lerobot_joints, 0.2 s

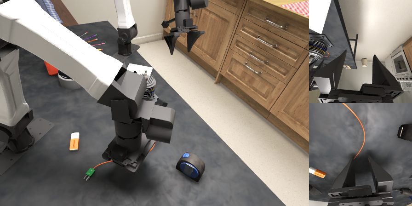R joints 12 14 107 58 89 105, 385 -187 42, 1 2 -100, 100 -6 1, 41. L joints 0 -12 119 51 70 -42, 339 272 111, 36 -33 -87, 71 70 3, 75. Camera 518 -475 533, -24 68 -69, 91 41 8
{"right_j1.pos": 11.7, "right_j2.pos": 14.3, "right_j3.pos": 106.7, "right_j4.pos": 58.1, "right_j5.pos": 89.2, "right_j6.pos": 105.3, "right_grip.pos": 54, "left_j1.pos": -0.4, "left_j2.pos": -12.3, "left_j3.pos": 119.2, "left_j4.pos": 50.6, "left_j5.pos": 70.4, "left_j6.pos": -42.0, "left_grip.pos": 100}

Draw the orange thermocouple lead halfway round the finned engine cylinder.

{"right_j1.pos": 12.3, "right_j2.pos": 15.6, "right_j3.pos": 105.7, "right_j4.pos": 58.7, "right_j5.pos": 90.3, "right_j6.pos": 113.5, "right_grip.pos": 54, "left_j1.pos": -0.4, "left_j2.pos": -12.3, "left_j3.pos": 119.2, "left_j4.pos": 50.6, "left_j5.pos": 70.4, "left_j6.pos": -42.0, "left_grip.pos": 100}
